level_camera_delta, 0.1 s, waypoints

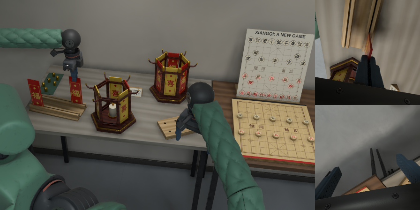R 169 957 983, 0 100 -1, -86 0 51, 110. L -342 1078 1518, 0 100 0, 27 0 96, 3. Base. Camera 1256, 3 63 78, 100 -4 0

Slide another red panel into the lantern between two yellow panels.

R500500500501500500500 L500487500500499499497 B500500500
